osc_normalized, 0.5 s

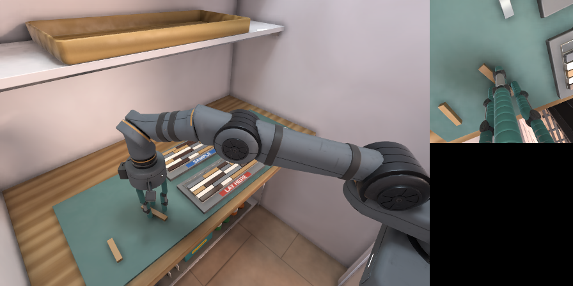R 663 293 32, -1 0 -100, 28 -96 0, 39. Camera 256 472 612, 54 -58 -61, -71 -70 4

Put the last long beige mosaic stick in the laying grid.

[-0.003, 0.007, -0.018, 0.000, 0.000, 0.000, 0.72]
